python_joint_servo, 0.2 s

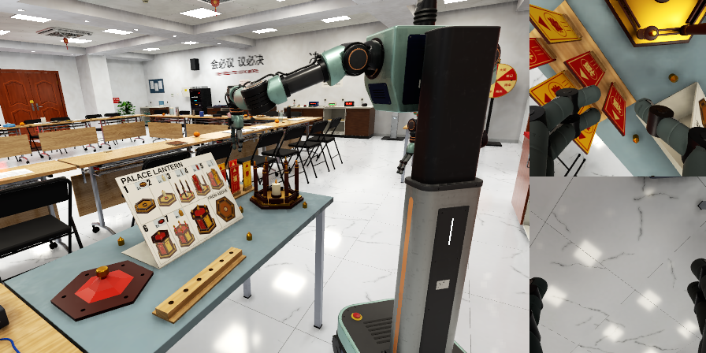R joints 7 14 94 15 -100 -89, 454 -319 829, 0 0 -100, 0 100 0, 126, tips 0 -75 146, 12 74 147, -12 74 147. L joints 6 69 86 69 -91 6, 443 587 1011, 7 1 -100, -98 -16 -7, 31, tips 0 24 146, 12 -23 146, -12 -23 146. Torso joints 791. Base. Camera -882 697 1249, 95 -16 -28, -18 -98 -3
right.servo_j([0.117, 0.252, 1.636, 0.256, -1.751, -1.554])
right.gripper.move(0.126)
right.move_thumb(0.000, -0.075, 0.146)
right.move_index(0.012, 0.074, 0.147)
right.move_middle(-0.012, 0.074, 0.147)
left.servo_j([0.106, 1.208, 1.508, 1.197, -1.585, 0.101])
left.gripper.move(0.031)
left.move_thumb(0.000, 0.024, 0.146)
left.move_index(0.012, -0.023, 0.146)
left.move_middle(-0.012, -0.023, 0.146)
torso.move(0.791)
base.move(0.000, 0.000, 0.000)

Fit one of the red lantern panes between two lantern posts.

right.servo_j([0.118, 0.252, 1.635, 0.255, -1.751, -1.555])
left.servo_j([0.126, 1.182, 1.470, 1.166, -1.591, 0.119])
left.gripper.move(0.026)
left.move_thumb(0.000, 0.020, 0.145)
left.move_index(0.012, -0.020, 0.146)
left.move_middle(-0.012, -0.020, 0.146)
